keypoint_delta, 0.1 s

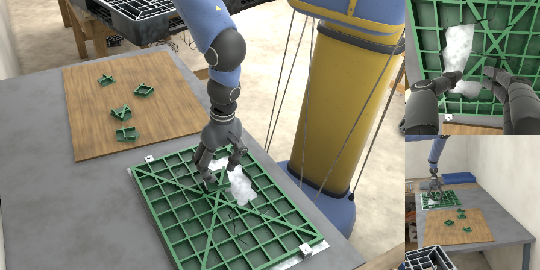R 48 705 677, 0 100 -1, -90 0 -44, 42, tips 0 -33 176, 15 31 178, -15 32 178. Base. Camera 754, 0 65 76, 100 0 0

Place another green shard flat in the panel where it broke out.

R500502500486501493512500506t500509498i500494498m500492498 B500500500
